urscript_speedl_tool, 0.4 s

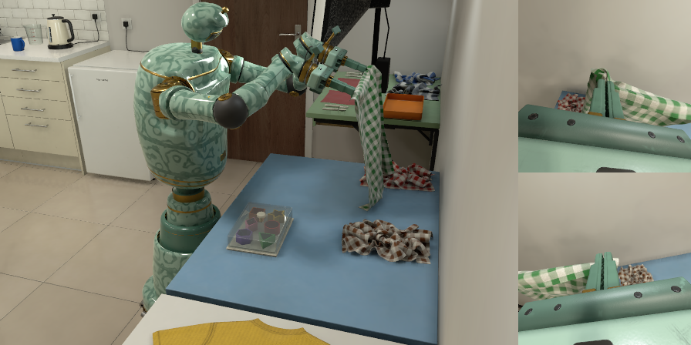R 261 417 1442, 89 34 -30, -32 0 -95, 2. L 343 413 1690, 90 32 -30, -32 0 -95, 2. Base. Camera 1638, -1 43 90, 100 2 0

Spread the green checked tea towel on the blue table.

speedl(in_tool([-0.136, 0.001, -0.051, 0.01, -0.32, -0.01]), a=5) # right
rq_move(255) # right
speedl(in_tool([-0.134, 0.000, -0.050, 0.02, -0.31, 0.00]), a=5) # left
rq_move(255) # left
set_base([0.000, 0.000, 0.000])
